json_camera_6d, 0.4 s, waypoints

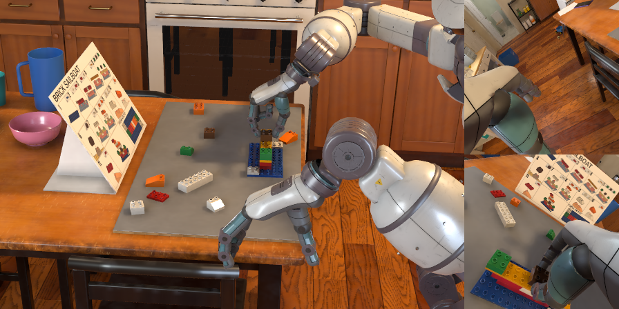R 94 -63 2045, -3 89 46, -100 -6 7, 13, tips 22 35 152, 24 81 154, 9 55 79. L 67 173 1294, -1 89 45, 100 4 -5, 119, tips 21 13 152, 30 -130 154, 6 -130 154. Base. Camera 969, 1 -89 -45
{"right": {"position": [0.094, -0.063, 2.045], "rotation": [-0.091, 0.456, -0.885, -0.996, -0.064, 0.069], "gripper": 0.013, "thumb": [0.022, 0.035, 0.152], "index": [0.024, 0.081, 0.154], "middle": [0.009, 0.055, 0.079]}, "left": {"position": [0.067, 0.173, 1.294], "rotation": [0.059, -0.452, 0.890, 0.998, 0.036, -0.048], "gripper": 0.119, "thumb": [0.021, 0.013, 0.152], "index": [0.030, -0.130, 0.154], "middle": [0.006, -0.130, 0.154]}, "base": [0.000, 0.000, 0.000]}

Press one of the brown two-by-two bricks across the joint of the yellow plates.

{"right": {"position": [0.093, -0.053, 2.050], "rotation": [-0.090, 0.456, -0.885, -0.996, -0.064, 0.068], "gripper": 0.000, "thumb": [0.025, 0.053, 0.148], "index": [0.026, 0.063, 0.149], "middle": [0.009, 0.056, 0.079]}, "left": {"position": [0.067, 0.173, 1.294], "rotation": [0.058, -0.452, 0.890, 0.998, 0.036, -0.047], "gripper": 0.119, "thumb": [0.021, 0.013, 0.152], "index": [0.030, -0.130, 0.154], "middle": [0.006, -0.130, 0.154]}, "base": [0.000, 0.000, 0.000]}
